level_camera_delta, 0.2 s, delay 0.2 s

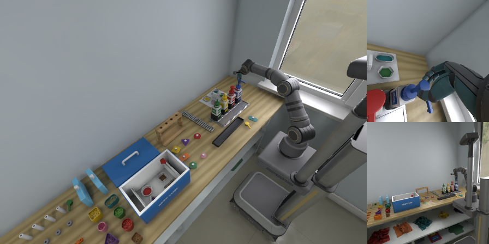R 384 838 1188, 0 100 1, 10 -1 99, 26, tips 13 19 104, 20 56 106, 5 58 105. Base. Camera 1059, -5 74 67, 100 6 0

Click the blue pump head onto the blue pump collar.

R500507500500500500485t501513497i499495498m500495498 B500500500
